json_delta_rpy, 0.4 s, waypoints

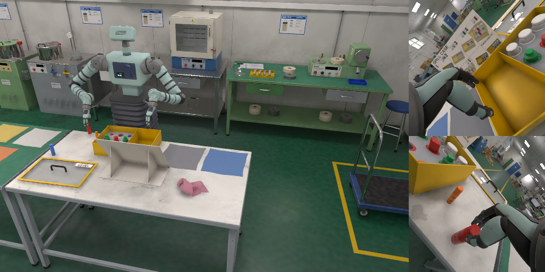R 347 -222 97, 0 0 -100, 99 14 0, 22, tips 13 20 104, 18 55 105, 2 56 106. L 389 308 199, 1 1 -100, -100 -5 -1, 60, tips 13 -3 105, 17 -76 105, 3 -76 105. Base. Camera 2229 1109 1232, -85 -18 -50, -22 98 1

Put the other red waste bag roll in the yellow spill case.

{"right": {"position": {"x": 2.6, "y": 36.7, "z": 69.4}, "rotation": {"roll": 0.0, "pitch": 0.0, "yaw": 0.2}, "grip": 0.09, "thumb": {"thumb_x": 0.9, "thumb_y": 16.1, "thumb_z": -4.5}, "index": {"index_x": -0.7, "index_y": -8.2, "index_z": -2.5}, "middle": {"middle_x": 0.7, "middle_y": -6.7, "middle_z": -2.6}}, "left": {"position": {"x": -0.1, "y": -0.1, "z": 0.0}, "thumb": {"thumb_x": 0.0, "thumb_y": 0.2, "thumb_z": 0.0}, "index": {"index_x": 0.2, "index_y": 1.0, "index_z": 0.6}, "middle": {"middle_x": 0.0, "middle_y": -0.1, "middle_z": -0.1}}, "base": {"forward": 0.2, "left": -0.1, "turn_left": 0.0}}
